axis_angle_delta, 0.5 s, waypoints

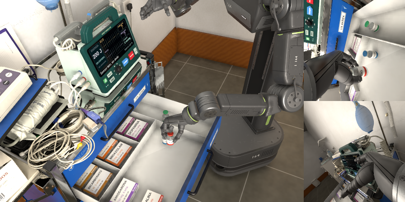R 461 -27 412, 37 89 -25, 93 -37 4, 81, tips 13 -10 103, 18 89 104, 3 90 105, -11 90 102, -24 88 86. L 529 320 101, 40 29 -87, -58 81 0, 22, tips 13 -20 105, 21 -56 105, 6 -54 106, -8 -35 50, -18 -34 45. Camera 714 892 866, -16 -70 -69, -96 28 -7

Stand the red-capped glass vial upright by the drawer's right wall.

right position: 0.0 0.0 0.0; rotation: 0.25 -0.41 -0.88 0.1
left position: -13.9 -6.8 -1.7; rotation: -0.04 0.05 -1.00 10.5; gripper: 0.8; thumb: 0.1 -0.7 -0.1; index: -0.1 0.4 -0.1; middle: 0.0 0.4 -0.1; ring: 0.0 0.0 0.0; little: 0.0 0.0 0.0
